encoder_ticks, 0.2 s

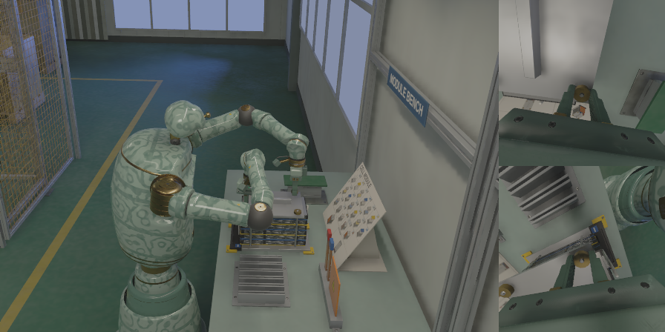R joints 94 17 -75 116 -140 133 154, 387 -28 183, 0 -1 -100, -96 27 0, 27. L joints 121 22 -114 80 -97 93 -163, 575 125 183, 0 0 -100, 12 99 0, 27. Torso joints 254. Base. Camera 288 -1688 1155, 5 90 -43, 100 -4 2
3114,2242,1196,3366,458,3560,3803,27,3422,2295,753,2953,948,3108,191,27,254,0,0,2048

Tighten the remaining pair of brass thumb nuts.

3144,2249,1169,3367,508,3511,3623,38,3419,2293,760,2948,942,3115,401,38,255,0,0,2048
